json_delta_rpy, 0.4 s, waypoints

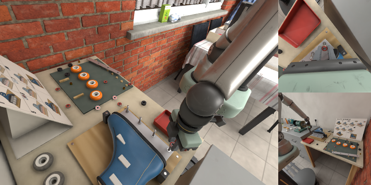R 486 83 101, 0 0 -100, 62 79 0, 20. Base. Camera 761 102 526, -59 -43 -69, -69 71 14

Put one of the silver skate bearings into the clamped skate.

{"arm": {"position": {"x": -0.1, "y": -0.2, "z": -5.6}, "rotation": {"roll": 0.0, "pitch": -0.2, "yaw": 13.4}, "grip": 0.00}, "base": {"forward": 0.0, "left": -0.1, "turn_left": 0.0}}
